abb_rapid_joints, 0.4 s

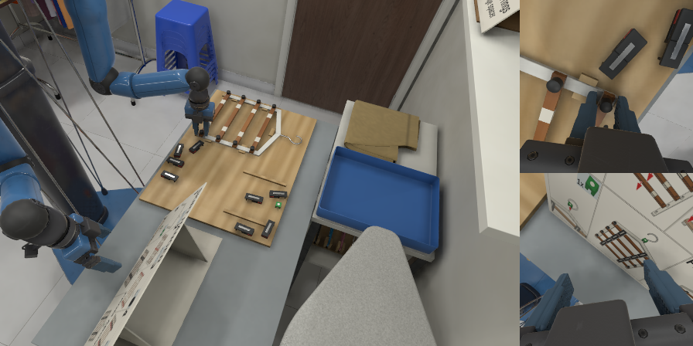R joints 30 -13 134 26 -111 -68, 366 -276 136, 33 29 -90, 75 -66 6, 94. L joints 11 -12 120 0 -108 -87, 349 266 42, 0 0 -100, -97 -25 0, 26. Torso joints 669. Base. Camera 770 -510 920, -14 60 -78, 94 33 8
T_ROB_R: MoveAbsJ [30.3,-12.6,134.4,26.3,-111.0,-67.9], vmax, fine, tool0;
T_ROB_R: g_MoveTo 94.0;
T_ROB_L: MoveAbsJ [10.9,-12.3,120.5,0.3,-108.0,-86.5], vmax, fine, tool0;
T_ROB_L: g_MoveTo 25.8;
Set_torso [669.5];
Set_base [0.0,0.0,0.0];

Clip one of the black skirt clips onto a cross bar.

T_ROB_R: MoveAbsJ [30.3,-12.7,134.3,26.3,-110.9,-67.9], vmax, fine, tool0;
T_ROB_L: MoveAbsJ [10.0,-11.7,123.1,0.3,-111.2,-84.0], vmax, fine, tool0;
Set_base [-0.1,0.0,0.0];
